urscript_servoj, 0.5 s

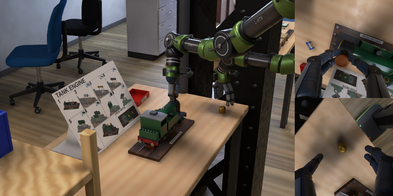R joints 7 -3 92 -18 -62 -145, 467 -294 919, -11 8 -99, -78 61 13, 104, tips 0 -61 145, 12 59 147, -12 59 147. L joints -30 42 40 -23 -104 -48, 609 -46 1007, 4 -14 -99, -24 96 -14, 17, tips 0 18 145, 12 -16 146, -12 -17 146. Torso joints 830. Base. Camera -81 1423 1756, 44 -79 -42, -88 -48 -2
servoj([0.1305, -0.0607, 1.6121, -0.3212, -1.0756, -2.5227]) # right
rq_move(46) # right
set_thumb([0.000, -0.061, 0.145]) # right
set_index([0.012, 0.059, 0.147]) # right
set_middle([-0.012, 0.059, 0.147]) # right
servoj([-0.5153, 0.7387, 0.7057, -0.4078, -1.8217, -0.8389]) # left
rq_move(221) # left
set_thumb([0.000, 0.018, 0.145]) # left
set_index([0.012, -0.016, 0.146]) # left
set_middle([-0.012, -0.017, 0.146]) # left
set_torso([0.830])
set_base([0.000, 0.000, 0.0000])

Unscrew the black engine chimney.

servoj([0.1302, -0.0616, 1.6141, -0.3211, -1.0764, -2.5226]) # right
rq_move(45) # right
servoj([-0.4477, 0.8032, 0.5857, 0.1896, -1.9129, 0.3521]) # left
rq_move(251) # left
set_thumb([0.000, 0.003, 0.138]) # left
set_index([0.012, -0.006, 0.142]) # left
set_middle([-0.012, -0.004, 0.141]) # left
set_base([0.000, 0.000, -0.0003])
